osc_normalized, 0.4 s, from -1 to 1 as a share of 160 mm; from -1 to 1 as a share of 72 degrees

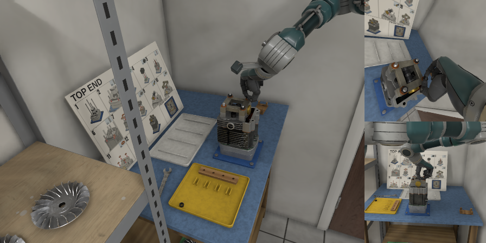R 472 -250 1002, 4 -4 -100, 63 -78 5, 2, tips 17 34 106, 18 57 108, 6 45 63, -10 42 56, -22 42 51. Base. Camera 307 493 1443, 41 -72 -57, -90 -43 -10

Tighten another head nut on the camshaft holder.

[-0.004, -0.001, 0.001, -0.001, -0.002, -0.106, 1.00, 0.000, 0.000, 0.000, 0.000, 0.000, 0.000, 0.000, 0.000, 0.000, 0.000, 0.000, 0.000, 0.000, 0.000, 0.000, 0.000, 0.000, 0.000]
